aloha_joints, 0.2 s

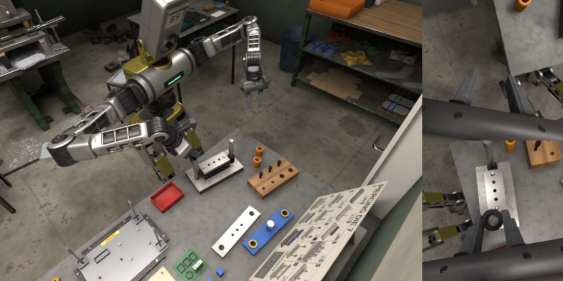R joints 116 75 -102 123 -62 69 -28, 372 -199 196, 14 51 -85, 97 -26 0, 29. L joints 117 66 -109 127 -84 74 25, 383 217 142, 21 -15 -97, -57 -82 1, 43. Torso joints 387. Base. Camera 836 -658 935, -44 53 -73, 79 61 -3
[2.048, 1.156, -1.908, 2.225, -1.466, 1.297, 0.440, 0.39, 2.027, 1.304, -1.776, 2.140, -1.085, 1.211, -0.497, 0.27, 0.387, 0.000, 0.000, 0.000]

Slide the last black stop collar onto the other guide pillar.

[2.049, 1.156, -1.908, 2.226, -1.467, 1.298, 0.442, 0.39, 2.014, 1.313, -1.782, 2.147, -1.097, 1.200, -0.505, 0.19, 0.388, 0.000, 0.000, 0.000]
